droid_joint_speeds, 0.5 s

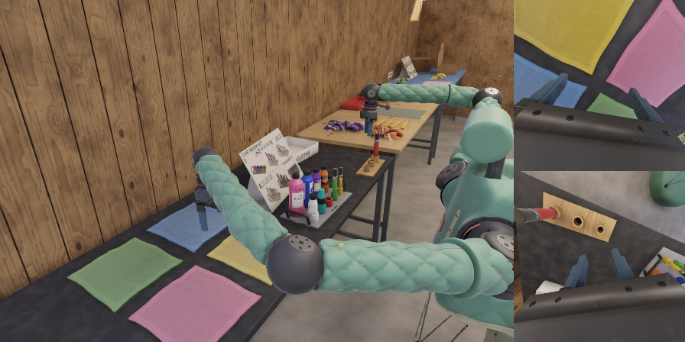R joints 44 121 -37 112 114 -92 -16, 420 -738 232, 1 0 -100, -31 95 0, 44. L joints 106 34 -93 82 102 -97 48, 888 175 183, 0 0 -100, 0 100 0, 110. Torso joints 453. Base. Camera 401 1067 774, 31 -87 -39, -95 -32 -5

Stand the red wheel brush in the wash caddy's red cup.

[0.09, 0.04, -0.23, -0.33, -0.06, -0.02, -0.41, 0.60, 0.00, 0.00, 0.00, 0.00, 0.00, 0.00, 0.00, 0.00, 0.000, 0.000, 0.000, 0.000]
